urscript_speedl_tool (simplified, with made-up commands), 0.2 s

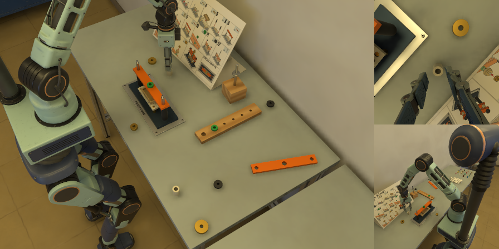R -87 1097 1103, -1 100 0, 1 0 100, 38. Base. Camera 1168, -1 81 59, 100 1 0

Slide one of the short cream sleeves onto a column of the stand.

speedl(in_tool([-0.007, 0.008, 0.078, 0.00, 0.00, 0.00]), a=5)
rq_move(185)
set_base([0.000, 0.000, 0.00])
